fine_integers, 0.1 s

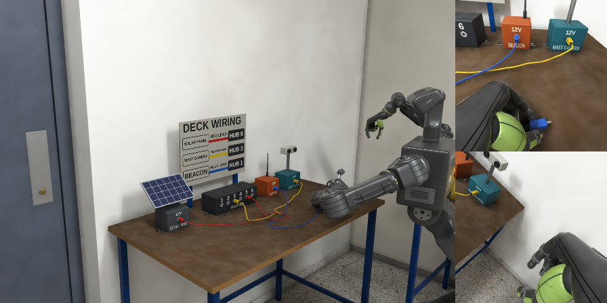R 360 -391 284, 0 1 -100, 100 0 0, 17, tips 15 24 124, 15 70 126, 6 44 74, -10 40 66, -21 39 60. L 435 50 13, 4 -64 -77, -100 -8 1, 3, tips 16 -34 123, 16 -60 124, 7 -44 64, -10 -41 57, -22 -41 52. Base. Camera -268 1787 692, 57 -79 -23, -81 -59 0
35964,-39067,28366,-22130,-22185,-41,1729,1521,2440,12445,1512,6988,12575,650,4350,7372,-977,3986,6597,-2143,3886,5985,43502,4953,1289,19005,-17463,6786,268,1624,-3442,12324,1577,-5997,12429,670,-4423,6398,-984,-4119,5693,-2163,-4150,5160,0,0,0

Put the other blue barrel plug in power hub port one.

35960,-39072,28374,-22129,-22184,-48,1700,1543,2500,12453,1520,6974,12574,646,4361,7394,-982,3992,6554,-2160,3885,5956,43526,4969,2405,19007,-17462,6784,0,1628,-3842,12203,1609,-5584,12314,664,-4371,6417,-1063,-4297,5615,-2128,-4146,5175,1,-2,0
